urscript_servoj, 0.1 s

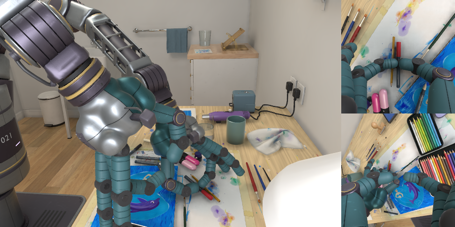R joints 3 40 -27 83 41 36 77, 897 -404 189, 50 23 -84, -51 -70 -50, 26, tips 0 -28 208, 37 164 207, 0 26 211, -37 164 207. L joints -17 80 10 51 -44 35 83, 959 -234 9, 40 -19 -89, -76 -62 -21, 2, tips 0 17 208, 37 -124 233, 0 -13 211, -37 -125 232. Torso joints 20. Camera 972 -868 514, -13 91 -38, 99 12 -4
servoj([0.0439, 0.7033, -0.4630, 1.4419, 0.7121, 0.6196, 1.3475]) # right
rq_move(223) # right
set_thumb([0.000, -0.028, 0.208]) # right
set_index([0.037, 0.164, 0.207]) # right
set_middle([0.000, 0.026, 0.211]) # right
set_ring([-0.037, 0.164, 0.207]) # right
servoj([-0.3053, 1.3890, 0.1701, 0.8928, -0.7608, 0.6194, 1.4468]) # left
rq_move(253) # left
set_thumb([0.000, 0.017, 0.208]) # left
set_index([0.037, -0.124, 0.233]) # left
set_middle([0.000, -0.013, 0.211]) # left
set_ring([-0.037, -0.125, 0.232]) # left
set_torso([0.020])

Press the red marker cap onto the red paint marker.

servoj([-0.3010, 1.3904, 0.1757, 0.8912, -0.7573, 0.6199, 1.4413]) # left
rq_move(255) # left
set_thumb([0.000, 0.005, 0.200]) # left
set_index([0.037, -0.123, 0.233]) # left
set_middle([0.000, 0.006, 0.199]) # left
set_ring([-0.037, -0.124, 0.232]) # left
